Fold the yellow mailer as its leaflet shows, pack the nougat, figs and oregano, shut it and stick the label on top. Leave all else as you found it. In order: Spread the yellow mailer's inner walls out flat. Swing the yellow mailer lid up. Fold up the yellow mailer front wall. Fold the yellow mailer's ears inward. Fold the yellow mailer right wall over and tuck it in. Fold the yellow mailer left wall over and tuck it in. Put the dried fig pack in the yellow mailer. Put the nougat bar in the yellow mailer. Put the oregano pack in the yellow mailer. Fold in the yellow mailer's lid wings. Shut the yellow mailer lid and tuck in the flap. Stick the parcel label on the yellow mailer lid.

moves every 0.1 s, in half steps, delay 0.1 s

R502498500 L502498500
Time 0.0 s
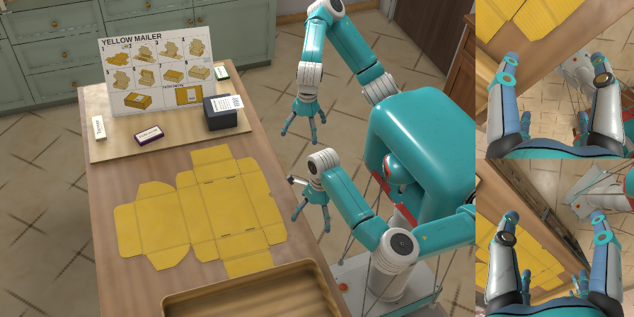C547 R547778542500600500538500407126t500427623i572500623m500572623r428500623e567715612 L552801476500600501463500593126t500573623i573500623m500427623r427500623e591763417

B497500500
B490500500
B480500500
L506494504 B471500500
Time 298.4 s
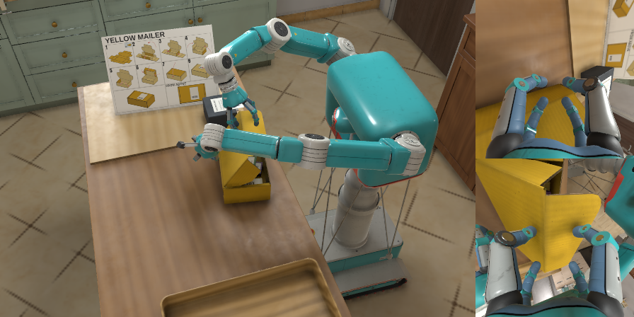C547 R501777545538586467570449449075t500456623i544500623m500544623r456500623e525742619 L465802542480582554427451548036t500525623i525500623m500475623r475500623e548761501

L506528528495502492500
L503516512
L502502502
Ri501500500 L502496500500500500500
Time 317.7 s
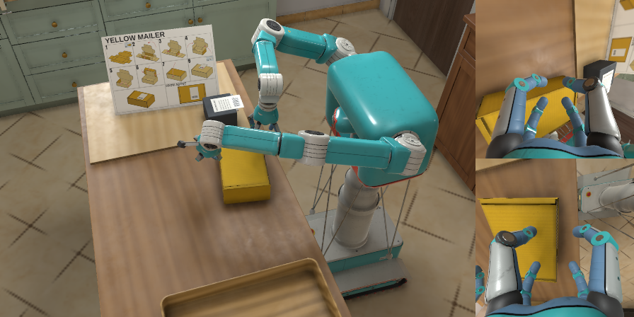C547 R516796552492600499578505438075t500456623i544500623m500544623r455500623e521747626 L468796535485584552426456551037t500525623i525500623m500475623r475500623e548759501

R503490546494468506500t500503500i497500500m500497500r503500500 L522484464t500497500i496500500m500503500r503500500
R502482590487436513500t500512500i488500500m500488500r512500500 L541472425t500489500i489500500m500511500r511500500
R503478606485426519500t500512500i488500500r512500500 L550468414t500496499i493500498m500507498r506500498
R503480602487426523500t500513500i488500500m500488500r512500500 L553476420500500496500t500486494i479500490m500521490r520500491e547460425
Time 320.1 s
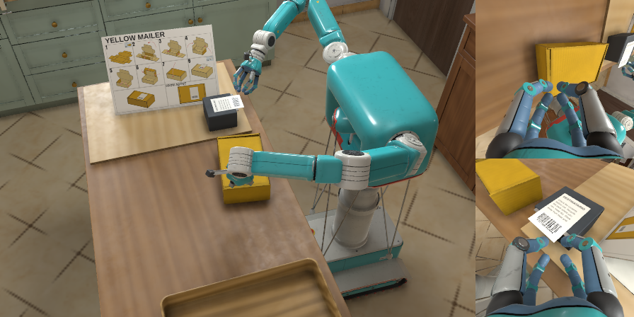C547 R496808626458557429460559571030t500478623i522500623m500522623r479500623e567759716 L495790501497586550422467553013t500513623i513500623m500487623r486500623e569744467

hold
R500498498
R493502488498500502500
R484506477
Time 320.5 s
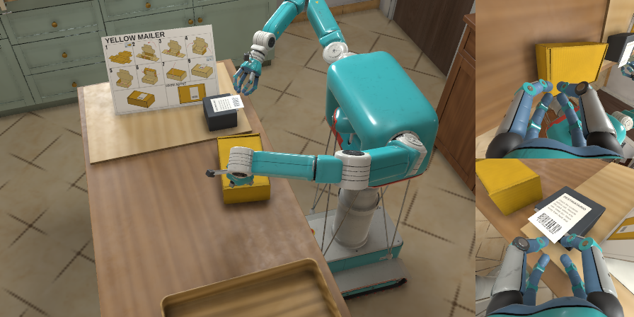C547 R496808625458557429460559571030t500478623i522500623m500522623r479500623e566759716 L495790501497586550422467553013t500513623i513500623m500487623r486500623e569744467

R486504475
R493498478
R495496480
R497496480
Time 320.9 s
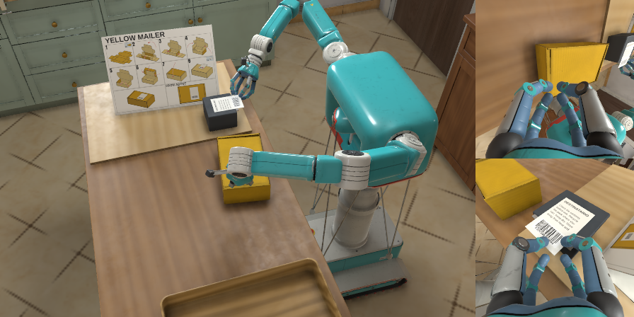C547 R493809619457556429460559570030t500478623i522500623m500522623r479500623e559763714 L495790501497586550422467553013t500513623i513500623m500487623r486500623e569744467

hold
R500496496
hold
hold
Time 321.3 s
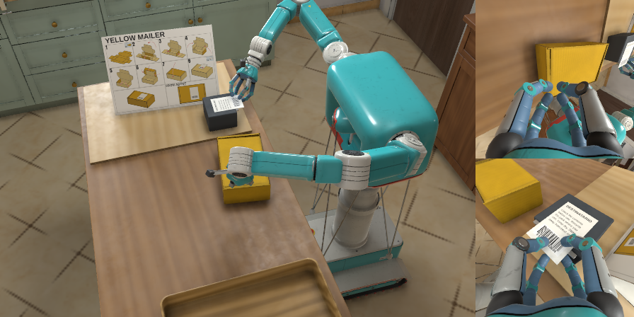C547 R493809617457556429460559570030t500478623i522500623m500522623r479500623e557764714 L495790501497586550422467553013t500513623i513500623m500487623r486500623e569744467

Rt500505500i496500500m500496500r505500500
Rt500506500i495500500m500495500r506500500
Rt500506500i495500500m500495500
R502498502t500506500i495500500m500494500r506500500
Rt500506500i495500500m500495500r506500500
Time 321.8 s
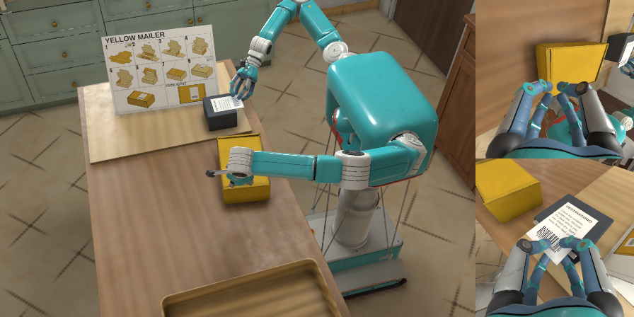C547 R493809617457556429460559570020t500485623i517500623m500517623r484500624e557764714 L495790501497586550422467553013t500513623i513500623m500487623r486500623e569744467

Rt500506500i494500500m500494500r506500500
Rt500506500i494500500m500494500r506500500
Rt500506500i494500500m500494500r506500500
Rt500501499i494500499m500494499r503500499
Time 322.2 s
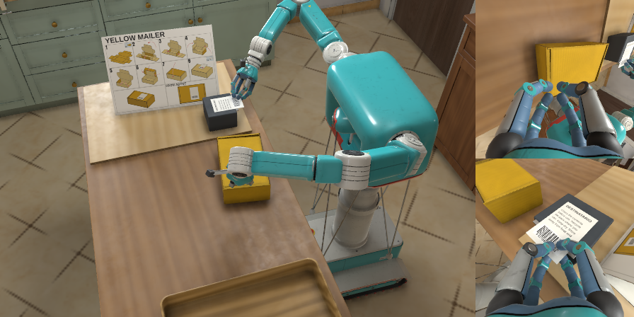C547 R493809617457556429460559570007t500491624i512500624m500511624r489500624e557764714 L495790501497586550422467553013t500513623i513500623m500487623r486500623e569744467

Rt500507496i491500495m500491495r511500494
Rt500518488i474500482m500475483r527500481
Rt500527479i463500466m500465467r537500466
Rt500528476i460500460m500463463r539500460
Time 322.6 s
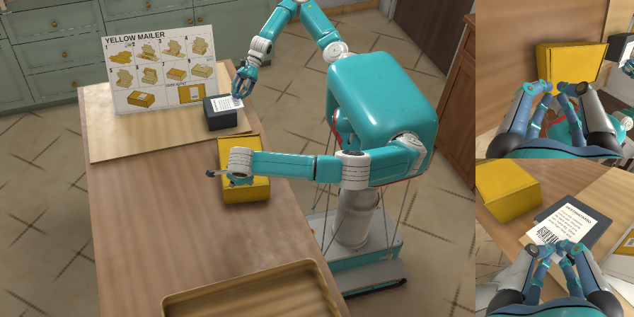C547 R493808617457555428459559570001t500494623i510500624m500508623r492500624e557764714 L495790501497586550422467553013t500513623i513500623m500487623r486500623e569744467

R502506502502502498500m500465465
Rt500526478r537500462
Ri462500461
hold
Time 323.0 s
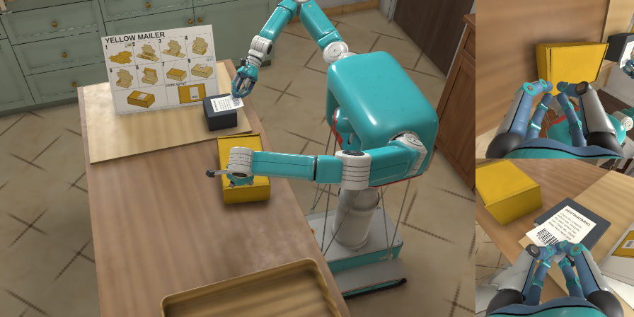C547 R492807617456554428459559570000t500496621i508500623m500506621r493500622e557764714 L495790501497586550422467553013t500513623i513500623m500487623r486500623e569744467

hold
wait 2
R504506504
R504496504
R504482504
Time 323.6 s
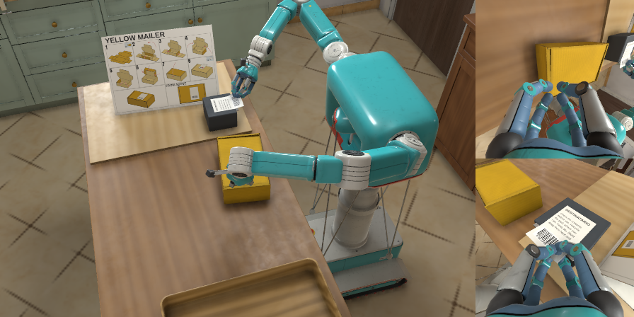C547 R492807617456554428459559570000t500496621i508500623m500506621r494500622e557764714 L495790501497586550422467553013t500513623i513500623m500487623r486500623e569744467

R506470506
R507460508t500523481i467500468m500468470r535500467
R507450512t500521483i470500472m500471474r532500471
R505444514t500518486i473500477m500475479r529500476
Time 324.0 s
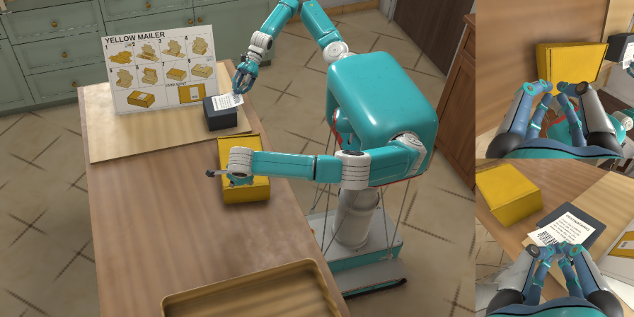C547 R493802618457555429460559570000t500496621i506500622m500506621r494500622e559762714 L495789501497586550422467553013t500513623i513500623m500487623r486500623e569744467

R506440506498502496500
R510436493494504494500
R511436477489508491500
R512438467487512489500
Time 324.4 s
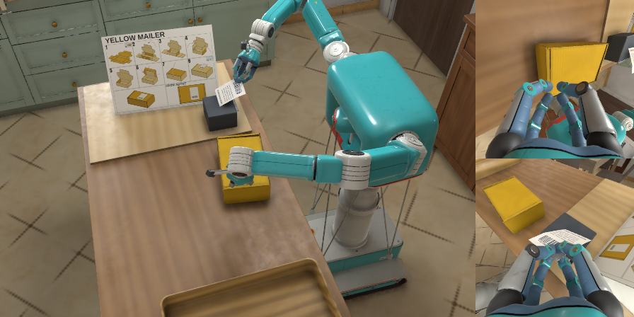C547 R494789619457555428462561570000t500495622i506500622m500506621r494500622e562759715 L495790501497586550422467553013t500513623i513500623m500487623r486500623e569744467

R508460475491508493500
R505484492
hold
hold
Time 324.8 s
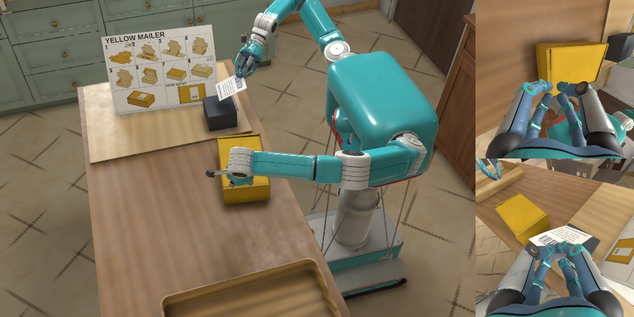C547 R496781614456553428470567568000t500495622i506500622m500506621r494500622e560759713 L495790501497586550422467553013t500513623i513500623m500487623r486500623e569744467

R503496458494504496500e465500484
R504492416487508491500
R505490399487508489500
R507492401487510489500
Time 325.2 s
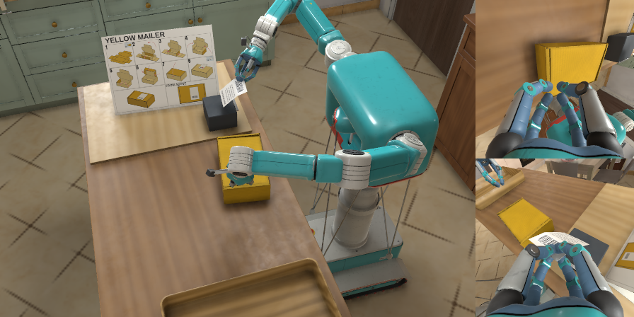C547 R497780602456551426475572565000t500495622i506500622m500506621r494500622e546760706 L495790501497586550422467553013t500513623i513500623m500487623r486500623e569744467

R508490405485510489500
R508492403485508489500e423506427
R507498401487508489500
R508504403487508489500
